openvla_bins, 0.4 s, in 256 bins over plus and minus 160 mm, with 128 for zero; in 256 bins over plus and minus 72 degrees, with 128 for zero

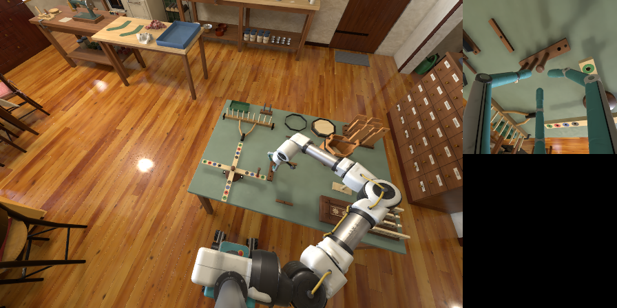R 272 56 1076, 4 24 97, -96 27 -3, 36, tips 0 -25 200, 21 12 199, -21 12 199. Base. Camera 1907, 0 -52 -86

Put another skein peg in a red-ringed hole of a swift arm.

130 145 158 128 128 128 52 128 128 128 128 128 128 128 128 128 128 128 128
